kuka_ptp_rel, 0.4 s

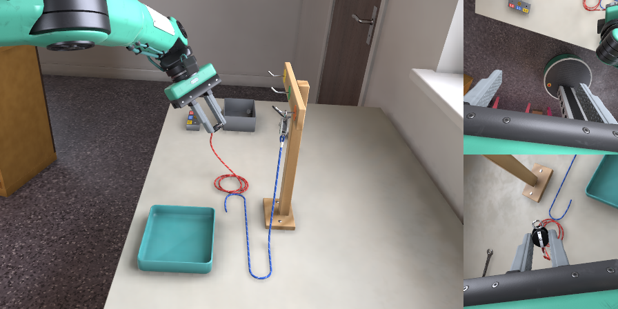R joints 89 -20 -116 57 -111 76 -32, 661 188 180, 51 -22 -83, -79 -50 -35, 23. L joints -18 125 30 103 124 -90 27, 503 422 519, 0 0 -100, 0 -100 0, 110. Torso joints 742. Camera 587 -657 607, 12 85 -51, 99 -10 6

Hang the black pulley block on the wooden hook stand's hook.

R: PTP_REL {A1 2.11, A2 0.98, A3 0.70, A4 3.10, A5 -8.18, A6 1.11, A7 -15.92}
R: GRIP(0.7)
L: PTP_REL {A1 0.00, A2 0.05, A3 -0.04, A4 -0.01, A5 0.03, A6 0.04, A7 -0.01}
